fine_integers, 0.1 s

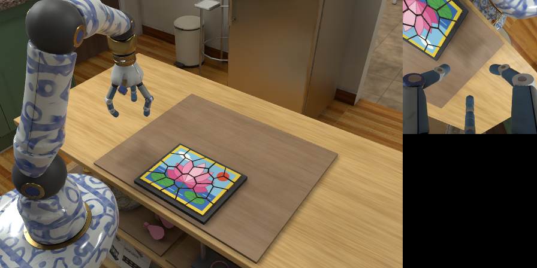R 402 61 172, 0 1 -100, -15 99 1, 83, tips 0 -50 146, 43 25 147, -43 25 147. Base. Camera -230 -684 828, 62 48 -62, 60 -80 -2
40172,6102,17154,2325,-31325,-119,8339,0,-4985,14639,4275,2493,14663,-4306,2490,14678,0,0,0

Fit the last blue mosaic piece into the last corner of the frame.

40327,6986,17190,2433,-31344,-124,8343,0,-4970,14636,4303,2515,14665,-4278,2476,14669,3,12,2
